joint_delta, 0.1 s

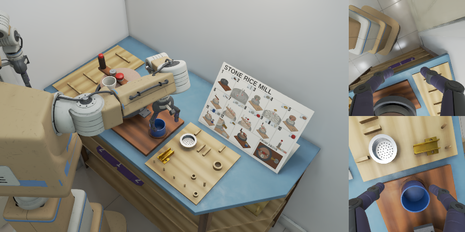R joints 85 55 -113 84 -70 -2 -1, 342 -467 97, -11 -9 -99, -52 85 -1, 85, tips 0 -51 146, 0 51 146. L joints 109 3 -111 85 -71 20 21, 404 88 254, 0 0 -100, 88 48 0, 50, tips 0 34 146, 0 -33 147. Torso joints 591. Base. Camera -565 -531 1229, 64 2 -77, 3 -100 0

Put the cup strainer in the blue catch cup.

R491587512505534502497501t500500500i500500500 L500501499500500500499501t500500500i500500500 B500500500
